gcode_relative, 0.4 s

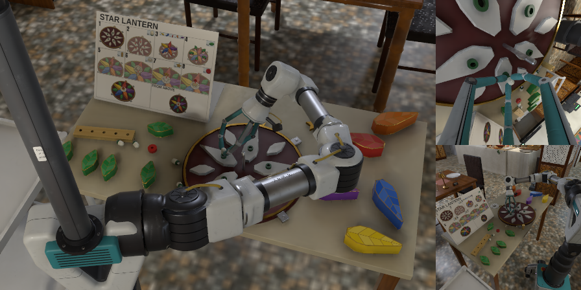R 478 -321 48, -19 57 -80, -25 76 60, 12, tips 0 -10 199, 12 6 199, -12 6 199. Base. Camera -511 -263 1304, 63 -2 -78, -8 -100 -4

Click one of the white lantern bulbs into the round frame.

G91 G1 X-0.1 Y-0.4 Z-6.5 A0.0 B0.0 C0.0 S0.1
M100 (index) 0.3 -1.5 0.8
M100 (middle) -1.3 -1.1 0.5
